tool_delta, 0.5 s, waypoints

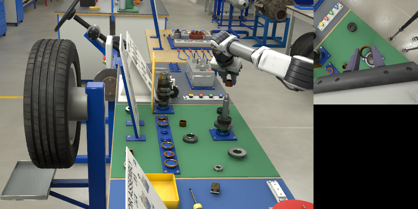R 313 513 1515, 30 82 49, 85 0 -52, 30. Base. Camera 748, 1 38 92, 100 -4 0

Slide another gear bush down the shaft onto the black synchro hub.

R466507494505500491470 B500500500
